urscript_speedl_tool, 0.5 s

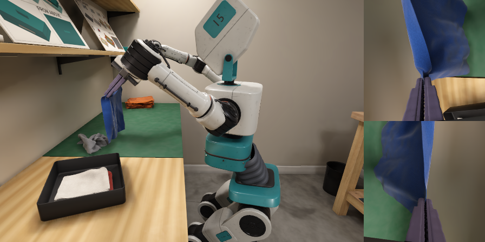R -324 136 1122, -68 72 -13, -73 -68 -1, 2. L -319 161 875, -69 72 11, 72 69 1, 3. Base. Camera 443, 1 31 95, 100 -2 0

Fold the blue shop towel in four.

speedl(in_tool([0.000, 0.000, 0.000, 0.00, 0.00, 0.00]), a=5) # right
rq_move(252) # right
speedl(in_tool([0.000, 0.000, 0.000, 0.00, 0.00, 0.00]), a=5) # left
rq_move(244) # left
set_base([0.000, 0.000, 0.000])
